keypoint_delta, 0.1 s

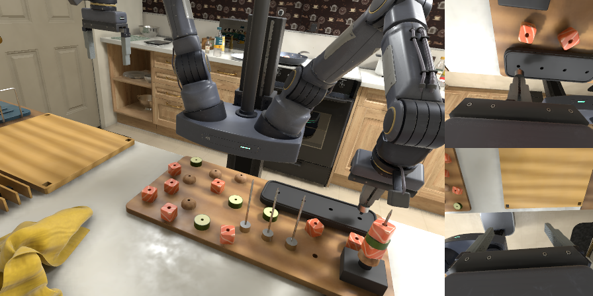R -310 159 801, 0 100 0, -94 0 34, 110. L 340 333 459, 16 91 38, -92 0 40, 3. Base. Camera 421, 4 46 88, 100 -9 0

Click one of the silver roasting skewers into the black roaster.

R500500500 L504507504505500498497500501 B500500500
